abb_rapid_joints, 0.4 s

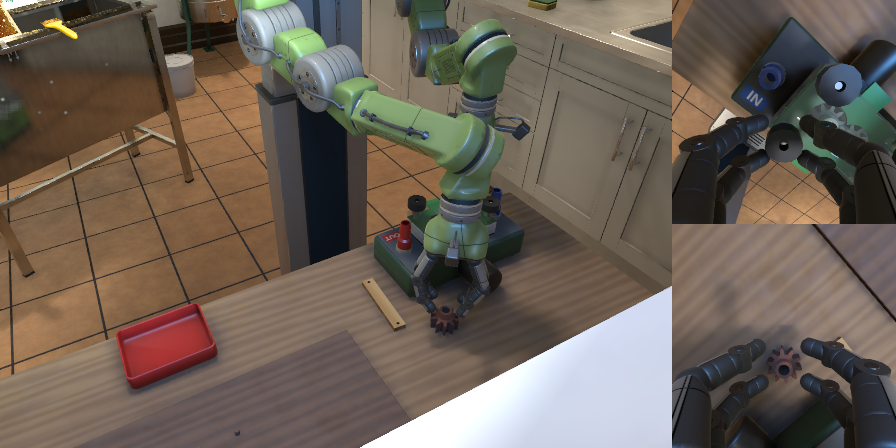R joints -13 20 45 31 136 107 -70, 639 -117 937, 15 -14 -98, -66 -75 0, 30, tips 19 -23 147, 18 23 147, -18 23 146, -18 -23 146. L joints -21 -14 62 69 71 -160 -139, 453 59 995, 0 0 -100, 63 -77 0, 27, tips 19 21 147, 18 -22 147, -18 -21 147, -18 21 147. Torso joints 804. Base. Camera 1087 -517 1548, -71 34 -61, 45 89 -3
T_ROB_R: MoveAbsJ [-12.6,19.5,45.2,30.5,136.1,106.9,-70.4], vmax, fine, tool0;
T_ROB_R: g_MoveTo 30.1;
T_ROB_R: Set_thumb [18.9,-23.1,146.5];
T_ROB_R: Set_index [18.4,23.0,146.8];
T_ROB_R: Set_middle [-18.4,22.9,146.2];
T_ROB_R: Set_ring [-18.4,-23.0,146.1];
T_ROB_L: MoveAbsJ [-20.7,-14.2,61.9,69.4,70.6,-160.4,-139.3], vmax, fine, tool0;
T_ROB_L: g_MoveTo 26.5;
T_ROB_L: Set_thumb [18.7,20.9,146.9];
T_ROB_L: Set_index [18.4,-21.7,146.9];
T_ROB_L: Set_middle [-18.4,-20.9,146.6];
T_ROB_L: Set_ring [-18.4,21.0,146.8];
Set_torso [803.6];
Set_base [0.0,0.0,0.0];

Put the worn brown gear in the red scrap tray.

T_ROB_R: MoveAbsJ [-12.7,20.4,40.6,30.8,138.6,101.6,-67.1], vmax, fine, tool0;
T_ROB_R: g_MoveTo 30.7;
T_ROB_R: Set_thumb [18.9,-23.3,146.6];
T_ROB_R: Set_index [18.4,23.5,146.3];
T_ROB_R: Set_middle [-18.4,23.2,146.2];
T_ROB_R: Set_ring [-18.4,-23.2,146.2];
T_ROB_L: MoveAbsJ [-20.5,-19.4,72.8,60.0,61.4,-149.4,-99.5], vmax, fine, tool0;
T_ROB_L: g_MoveTo 25.6;
T_ROB_L: Set_thumb [18.7,20.8,147.0];
T_ROB_L: Set_index [18.4,-21.5,147.0];
T_ROB_L: Set_middle [-18.4,-20.8,146.6];
T_ROB_L: Set_ring [-18.4,20.8,146.9];
